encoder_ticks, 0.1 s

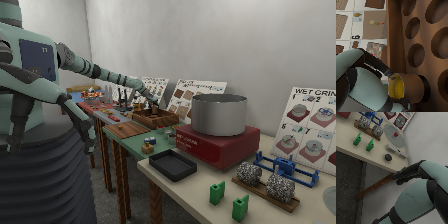R joints 30 140 -57 138 84 -14 45, 310 -428 261, 0 0 -100, 100 0 0, 81, tips 13 -10 103, 18 89 104, 3 90 105. L joints 17 76 -29 71 94 -33 -30, 478 605 75, 14 35 -93, -93 36 0, 24, tips 13 -14 105, 13 -64 105, 5 -38 52. Torso joints 301. Base. Camera 445 -671 364, 10 97 -24, 99 -10 -2
2395,3638,1395,3617,3002,1893,2563,81,13,-10,103,18,89,104,3,90,105,2243,2914,1717,2856,3116,1675,1706,24,13,-14,105,13,-64,105,5,-38,52,301,0,0,2048

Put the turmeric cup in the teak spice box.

2395,3638,1395,3617,3002,1893,2563,81,13,-10,103,18,89,104,3,90,105,2246,2897,1717,2837,3119,1679,1684,9,14,-32,101,15,-45,101,5,-38,52,301,0,0,2048
